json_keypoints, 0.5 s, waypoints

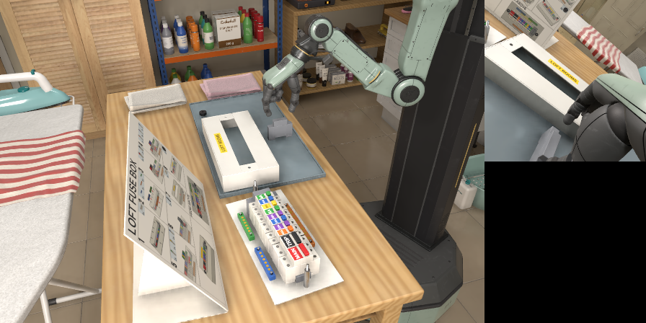R 448 -221 111, 1 0 -100, 93 -36 0, 35, tips 20 19 149, 20 94 150, 8 53 89, -13 48 79. Base. Camera 1196 627 735, -46 -66 -59, -80 60 -5
{"arm": {"points": [447.4, -220.9, 231.5, 422.3, -210.6, 111.4, 474.0, -230.7, 111.6], "thumb": [19.8, 18.6, 148.7], "index": [20.0, 93.7, 149.9], "middle": [7.6, 52.6, 89.2], "ring": [-13.3, 48.1, 79.5]}, "base": [0.0, 0.0, 0.000]}

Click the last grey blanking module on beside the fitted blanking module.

{"arm": {"points": [448.5, -221.5, 197.4, 422.6, -211.1, 77.5, 473.5, -232.3, 77.3], "thumb": [19.7, 18.7, 148.8], "index": [20.0, 93.4, 149.9], "middle": [7.4, 52.3, 89.0], "ring": [-13.4, 48.0, 79.6]}}
